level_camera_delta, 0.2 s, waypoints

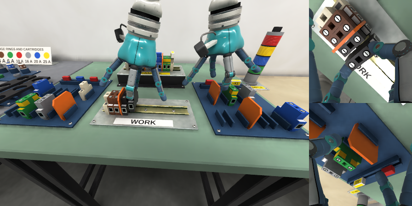R 181 133 296, 24 97 -1, 7 0 100, 68, tips 0 -40 123, 92 0 112, 0 41 124, -92 0 112. L -55 145 253, -25 97 0, 6 1 100, 33, tips 0 22 122, 77 0 122, 0 -24 122, -82 0 119. Base. Head 7 36. Camera 206, 0 59 81, 100 0 0

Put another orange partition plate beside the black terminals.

R498512499500500500501t500500500i504500496m500500500r496500496 L496507500501500500485t500469480i500500500m500545461r498500498 B500500500
